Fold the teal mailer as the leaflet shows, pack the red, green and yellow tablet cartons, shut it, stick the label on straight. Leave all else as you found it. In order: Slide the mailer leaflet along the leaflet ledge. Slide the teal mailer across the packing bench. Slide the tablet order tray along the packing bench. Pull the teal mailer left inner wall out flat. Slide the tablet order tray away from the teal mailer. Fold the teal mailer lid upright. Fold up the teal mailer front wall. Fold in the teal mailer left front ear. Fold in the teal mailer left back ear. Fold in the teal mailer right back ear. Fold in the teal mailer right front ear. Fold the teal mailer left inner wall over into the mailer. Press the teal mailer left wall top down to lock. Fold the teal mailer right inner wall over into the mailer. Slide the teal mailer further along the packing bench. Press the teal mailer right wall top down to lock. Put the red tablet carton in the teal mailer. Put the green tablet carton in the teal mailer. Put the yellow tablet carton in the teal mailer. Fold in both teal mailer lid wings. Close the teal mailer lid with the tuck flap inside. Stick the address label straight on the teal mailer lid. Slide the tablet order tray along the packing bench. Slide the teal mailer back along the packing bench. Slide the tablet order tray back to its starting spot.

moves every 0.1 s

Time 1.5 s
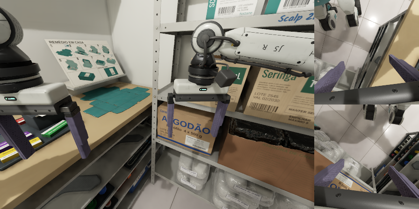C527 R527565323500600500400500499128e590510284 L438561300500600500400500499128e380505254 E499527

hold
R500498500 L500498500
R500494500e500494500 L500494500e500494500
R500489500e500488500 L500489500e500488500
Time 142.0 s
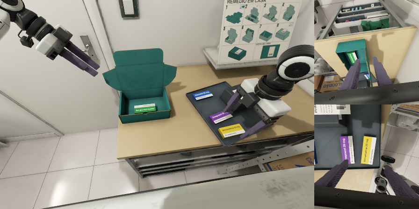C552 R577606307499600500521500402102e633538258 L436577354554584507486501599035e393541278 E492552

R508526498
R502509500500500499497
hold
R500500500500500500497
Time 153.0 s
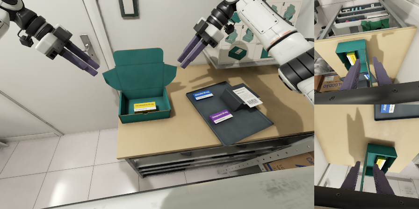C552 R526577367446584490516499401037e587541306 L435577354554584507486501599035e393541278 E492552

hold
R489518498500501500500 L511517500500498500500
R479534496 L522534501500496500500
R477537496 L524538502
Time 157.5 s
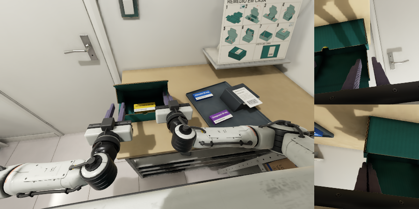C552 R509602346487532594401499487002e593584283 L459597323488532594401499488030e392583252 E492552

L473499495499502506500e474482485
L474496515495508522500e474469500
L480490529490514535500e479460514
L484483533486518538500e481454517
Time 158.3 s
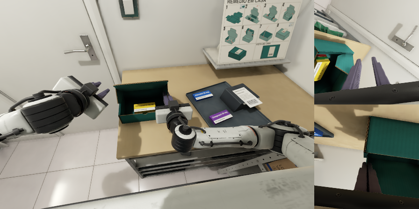C552 R509602346487531594401500487002e593584283 L444583338496558581432439541030e377554257 E492552

L504467509474523511540e505471520
L511465505474525507534
L522464502474526502500
L535467500475525497500
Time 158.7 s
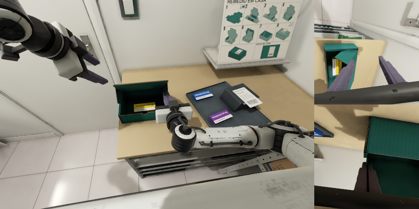C552 R509602346487531594401500487002e593584283 L448567341513585551461457582070e382540268 E492552

L547475499479520494500
L556486500484514494500
L561499502489508495500
L563508505494504496500
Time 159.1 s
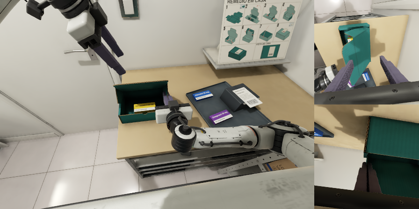C552 R509602346487531594401500487002e593584283 L471560341530593522480483597076e401534284 E492552

L563515507497502497500
L554519505499501498500
L531517497
L510514488
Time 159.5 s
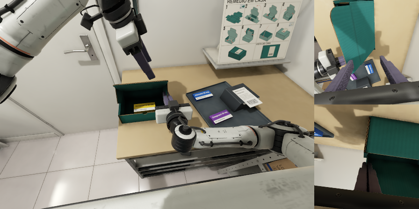C552 R509602346487531594401499487002e592584283 L493567342533593518482487598076e415536291 E492552

L501514485e489507496
L501517485
R500500501 L501520487
L500523490
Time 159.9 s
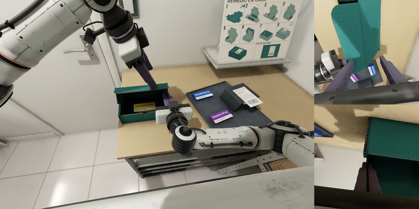C552 R509601345487530594401499486002e593584283 L494573337533592520481486597076e411539289 E492552

L500525494
L499525498
L499524502
L498522506
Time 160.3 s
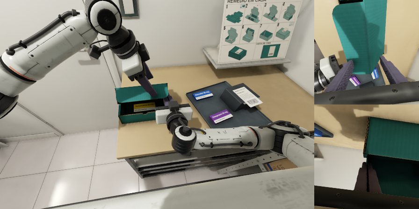C552 R509602345487530594401499486002e593584283 L494582336534592519481486597076e410545288 E492552

L498519510
L498513508
L499499499
L500486492
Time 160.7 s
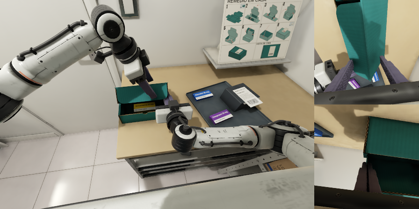C552 R509601346487531594401499486002e593583283 L494586337533592518482487597076e411546288 E492552

L500478492
L501479495
L501488498
hold
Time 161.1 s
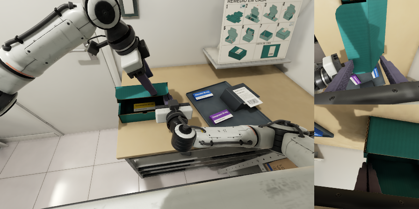C552 R509601346487532594401500487002e592583283 L494578335533592519481487597076e411543288 E492552

L500500500
hold
R500501500500500500528
hold
hold
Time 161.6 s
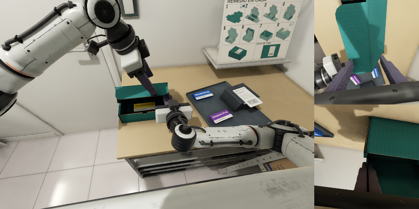C552 R509601346487531594401500487006e593583283 L494578335533592519481487597076e411543288 E492552

hold
hold
hold
R501498495
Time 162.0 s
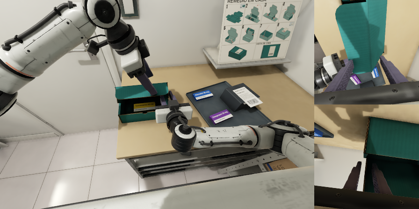C552 R509602346487532594401500487030e593583283 L494578335533592519481487597076e411543288 E492552

R503492481500499499500
R505488468500498498500e506500494
R506487463e504501494
R509490469e506502493
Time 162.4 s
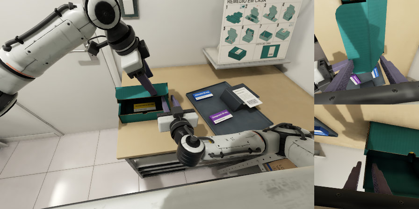C552 R511598334486532594401501485030e594584281 L494578335533592519481487597076e411543288 E492552

R520496485500500500500e519495491
R528500503497500500500e533485489 L500500500
R526500518489498501500e536478490
R521497526481496503500e533473492
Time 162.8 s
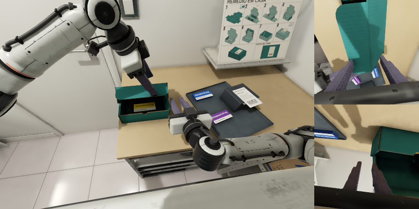C552 R521597334484539591401499483030e606579277 L494578335533592519481487597076e411543288 E492552

R517495529478495503500e528468500
R511496530477494503500
R507497531477494504500
R502497532476495504500e497484516
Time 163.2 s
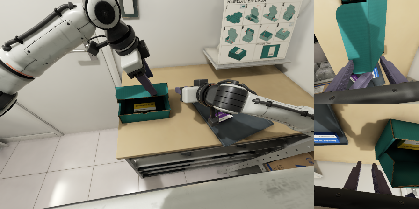C552 R526595347475565572403488477030e614565279 L494578335533592519481487597076e411543288 E492552

R494499534473494504500e479494527
R485502534472493505540
R474504532474494505500
R466508528476495503500
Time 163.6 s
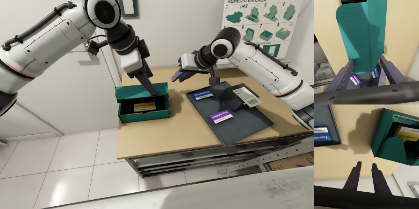C552 R520594362465585538407472477030e600562293 L494578335533592519481487597076e411543288 E492552

R458516522480495502500
R452524517484496502500
R451532510488498501500
R454538503491500499500
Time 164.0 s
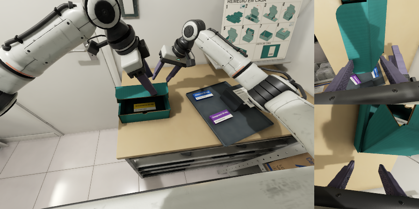C552 R500603370460591512410463479070e574559306 L494578335533592519481487597076e411543288 E492552

R470537497493501498500
R487530492494501498500 L500502500
R498520489496500499500 L500512499499500500500
R501510488498500500500 L500524498
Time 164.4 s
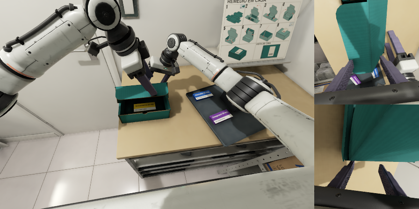C552 R492615367461592503409462483070e563562306 L494580335533592518481487597076e410544288 E492552

R502504492 L499530500500500500500
R501501497 L499529502501500500500
R500500499499500499500 L499526505498501500500
L499524507493503499500
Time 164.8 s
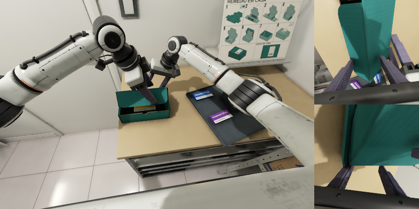C552 R492616366462592503409463484070e565563306 L494592335534593517482489598077e410550287 E492552

L500521508493503499500
R500501500 L500517508497501500500
L499515504501499501500
L499513501504498501500
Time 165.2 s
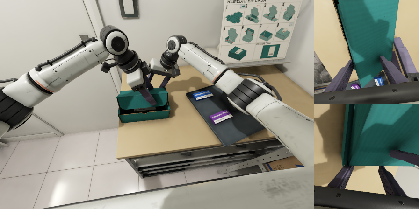C552 R492616366462592503409463484070e565563306 L494599338535593511484494599077e412553287 E492552

L499512500504498501497
L499511499504498501508
L499511496504497501500
L499511495504497501500
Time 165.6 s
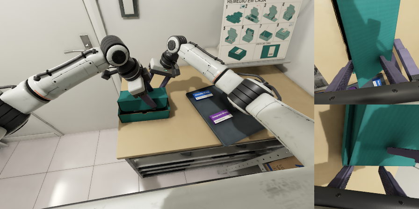C552 R492616365462592502409463484070e564563306 L494602337533592521481485597076e409555285 E492552

L499507495
L499504497499499500500e498499499
Le499497500
hold
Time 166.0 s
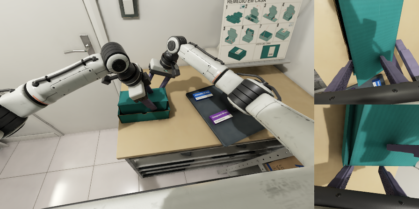C552 R492616365462592502409463484070e565563306 L494604336533592523481482596077e408556284 E492552

hold
R500500500
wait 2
L499504499495501500515
L498505498491502499500
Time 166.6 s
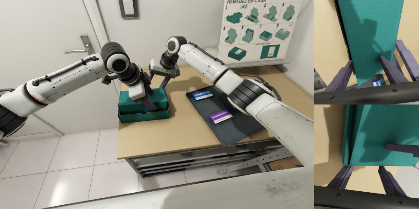C552 R492616365462592503409463484070e565563306 L494604336533592521481484597077e408556284 E492552

L498505498487503499500
L498507497485505498500
L499505498486505498500
R502498501 L499505498487504498500
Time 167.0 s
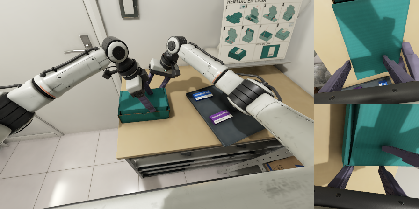C552 R492616365462592503409463484070e565563306 L493605335536593502488503599092e412556286 E492552

R511487508503500501500 L499504499490503499500
R523474514507498501466 L499504499493503499500
R539469509511487497500 L500503499495502500500
R550470501513475493500e539484498 L499501499498500500500
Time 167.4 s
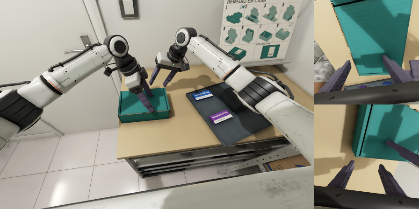C552 R502607369463592509410466473070e573560305 L493606335537592490492514599092e416555288 E492552

R556472498514470491500 L491494495501499501500
R557474495514470491500 L480488490503498501500
R556479491513472491500 L473487487506498500500
R557485487511474491500 L469493484507497501500
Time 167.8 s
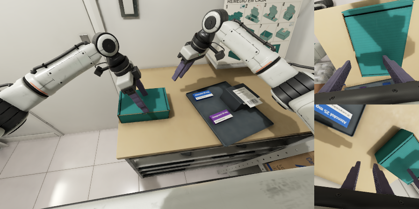C552 R527595367470594515429488431036e592554301 L485602331537593496489508599092e407555284 E492552

R558493482508476491500 L467499483508497501500
R558499478507478491500 L466502484508497501484e461500472
R558502477507479492500 L467507484506497501500e465500471
R559502477506479492500 L470509486505498501500
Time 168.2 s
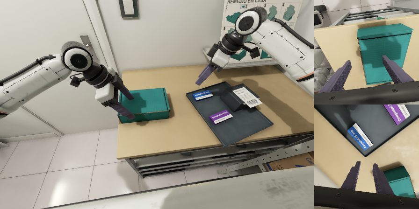C552 R553594358477596518456506410036e611552289 L471604324535593509484496599080e390556272 E492552

R559503477506479491500 L482507493
R558503477506479491500 L494502498
R559503477506479492500
R559502477507478492500
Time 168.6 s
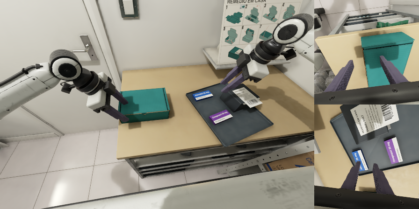C552 R579595347483596521487519403036e627546270 L466605322535593512484494598076e385557267 E492552

R558501476507478491500
R558501477506479491500
R558502477506479492500 L500501500
R554502479506480492500
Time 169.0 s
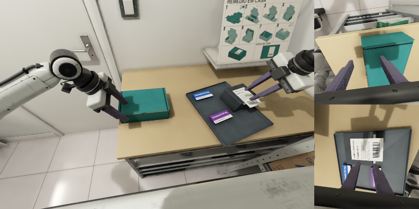C552 R604596337488596526522529407036e636532248 L466605322535593512484494598076e386557267 E492552

R534500487504488495500e503481474
hold
R500500500500499499500
hold
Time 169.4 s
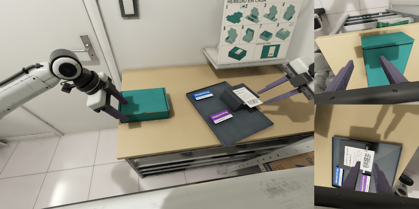C552 R613596334489595529534531411036e637527241 L466605322534593512484494598076e386556267 E492552

R500500500500500500500
hold
R500503500
R500516501 L498504501501501500500
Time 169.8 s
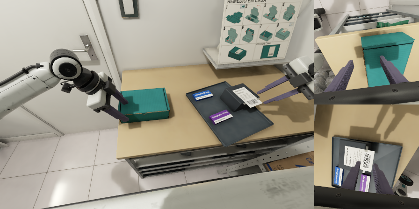C552 R613596334489595529534531411036e637527241 L466605322534593512484494598076e386556267 E492552

R500528502 L496507502501502500500
R499528503 L497510501
R499520503 L499511500
R498510504 L499508500
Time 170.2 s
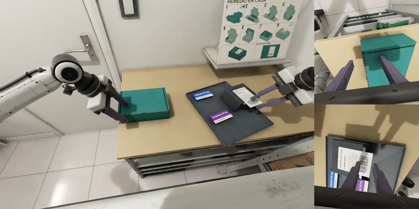C552 R612607335489595529534531411036e636529244 L465609322535593512485493599076e385558266 E492552

R498502506
R498496506
R498491505
R498490505 L500502500499500500500
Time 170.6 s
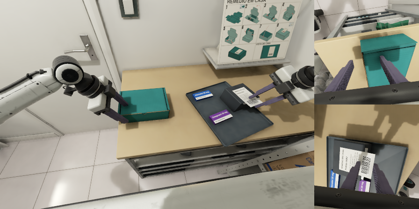C552 R612606337489595528534530411036e636531246 L465609323535593512486492599076e385558266 E492552

R498491506500500500463
R499495503500500500500
R500499502
R500501501
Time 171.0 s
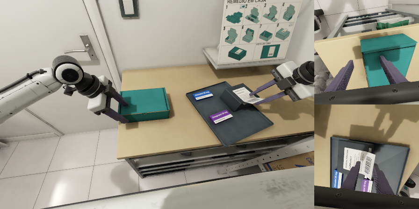C552 R611603339489595529534531411030e636531247 L465609323535593512486493599076e385558266 E492552

R499500501
R497494509498500499500
R496488510493500498500
R493475519493500498500
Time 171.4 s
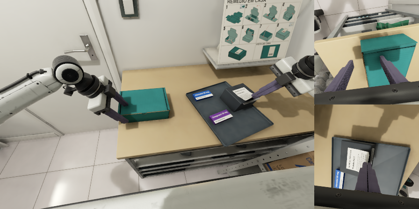C552 R610600341490596525534527410000e635535251 L465609322535593512486493599076e385558266 E492552

R491469523493500497500
R490467525495500497500
R491466525496500498500
R493466522496500498500e478499540
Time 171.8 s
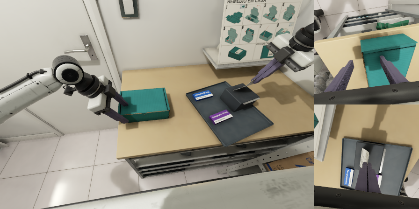C552 R606585351493598517535518408000e627543271 L465609322535593512486493599076e385558266 E492552

R494469517496500498500e480492533
R496481509
hold
hold
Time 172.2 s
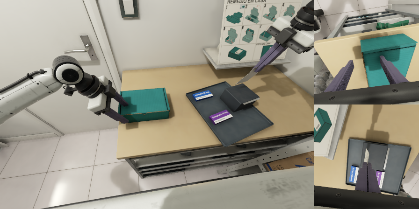C552 R605577356495599513535514408000e622541280 L465609322535593512486493599076e385558266 E492552

hold
R500500501
hold
R486500500501502500500
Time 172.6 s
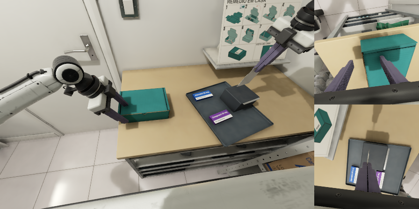C552 R605577356495599513535514408000e622541280 L465609322535593512486493599076e385558266 E492552

R461501498503504501500
R443502496504504501500
R439502496505505501500
R439502496505505502500
